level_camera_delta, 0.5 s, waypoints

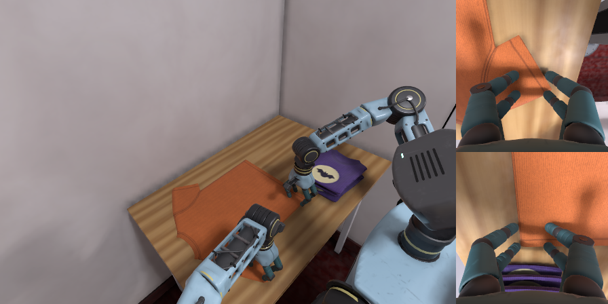R 204 715 592, 0 100 0, -66 0 75, 40, tips 19 -28 131, 19 28 131, -19 28 131, -19 -28 131. L 38 715 339, 0 100 0, 67 0 -74, 39, tips 19 28 131, 19 -28 131, -19 -28 131, -19 28 131. Base. Camera 737, -5 63 78, 100 9 0

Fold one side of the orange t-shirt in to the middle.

R500505500500500500501t500500500i500501500m500501500r500499500 L500502500t500500500i500500500m500500500r500500500
